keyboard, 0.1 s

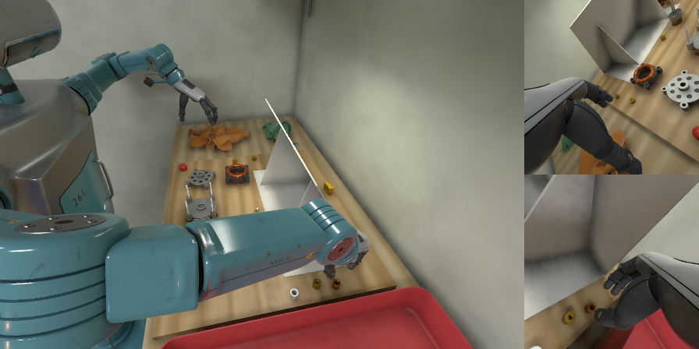R 163 461 303, 0 100 0, 83 0 56, 34, tips 15 22 124, 24 71 125, 6 71 125. L -225 376 828, 1 100 0, -98 1 19, 96, tips 15 11 123, 24 -104 124, 6 -105 125. Base. Camera 547, 0 60 80, 100 -1 0

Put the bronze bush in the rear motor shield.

R> f9
